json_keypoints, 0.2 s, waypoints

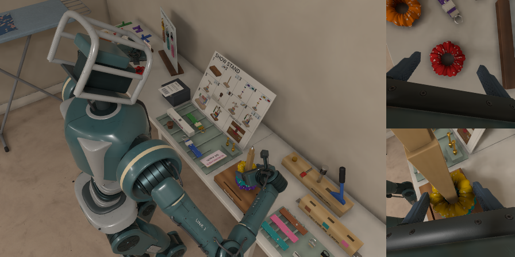R 455 -225 897, 19 73 -65, 97 -25 0, 83. L 478 718 866, 28 46 -84, 86 -51 1, 110. Base. Camera -159 -713 1932, 40 56 -72, 81 -58 -1
{"right": {"points": [432.2, -313.0, 974.9, 405.1, -211.9, 896.8, 505.0, -238.0, 896.6]}, "left": {"points": [444.7, 662.8, 967.2, 534.1, 685.5, 866.6, 421.9, 751.2, 865.8]}, "base": [0.0, 0.0, 0.000]}

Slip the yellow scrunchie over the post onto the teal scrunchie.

{"right": {"points": [432.2, -312.9, 962.0, 392.2, -208.5, 883.8, 518.0, -241.4, 883.6]}, "left": {"points": [444.6, 662.5, 967.1, 534.0, 685.2, 866.5, 421.8, 750.9, 865.7]}}
